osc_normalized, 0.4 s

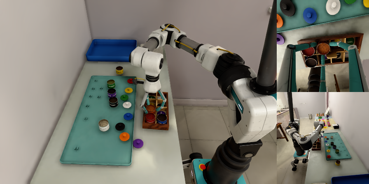R 436 -163 52, -1 -1 -100, -65 -76 2, 54, tips 0 -32 199, 29 17 200, -29 18 199. Base. Camera 482 488 753, 2 -74 -67, -100 -3 0

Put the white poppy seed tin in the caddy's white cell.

[0.002, 0.003, 0.058, 0.000, 0.000, 0.000, 0.33, 0.000, -0.004, 0.007, 0.000, 0.000, 0.000, 0.004, -0.008, 0.000, 0.000, 0.000, 0.000]
